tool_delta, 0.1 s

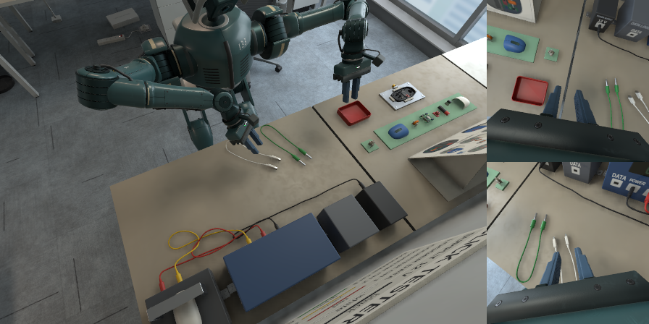R 41 696 455, 53 82 -23, -39 0 -92, 27. L 365 631 614, 19 90 -38, -90 0 -44, 27. Base. Camera 813, 0 87 49, 100 0 0

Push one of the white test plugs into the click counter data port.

R500501500500500500500 L500500500500500500500 B500499500
